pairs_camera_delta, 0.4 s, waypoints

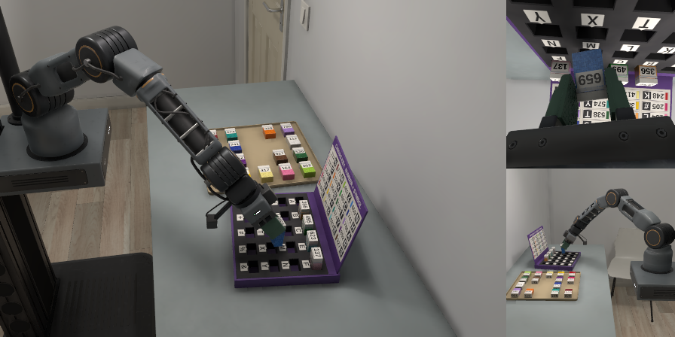R 44 126 1030, 55 66 51, -26 -44 86, 33. Base. Camera 804, 2 -81 -59

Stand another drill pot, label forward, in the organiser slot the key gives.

position x=+16 y=+42 z=-34 rotation rx=+9.3 ry=+11.9 rz=-0.4 grip=-4 | base forward=+0 left=+0 turn_left=+0.0
